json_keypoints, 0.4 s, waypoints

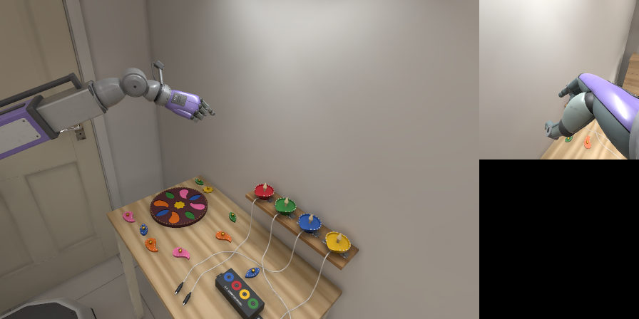R 770 -237 486, 70 29 -65, 43 -90 7, 34, tips 15 12 122, 15 86 123, 7 37 87, -9 32 78, -18 32 71. Base. Camera 293 -934 825, 59 61 -53, 75 -66 8
{"arm": {"points": [686.1, -271.5, 564.0, 758.8, -212.7, 484.1, 782.1, -261.4, 487.8], "thumb": [15.1, 12.3, 122.1], "index": [15.3, 86.4, 122.6], "middle": [6.5, 36.6, 87.4], "ring": [-8.6, 31.6, 78.4], "little": [-18.4, 32.1, 70.8]}, "base": [0.0, 0.0, 0.000]}

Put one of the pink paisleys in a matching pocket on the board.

{"arm": {"points": [697.2, -287.9, 494.0, 749.3, -247.5, 391.4, 766.5, -287.3, 393.6], "thumb": [15.1, 19.4, 122.1], "index": [15.4, 77.3, 123.2], "middle": [6.4, 36.7, 88.0], "ring": [-8.7, 31.6, 78.0], "little": [-17.8, 32.3, 70.3]}}
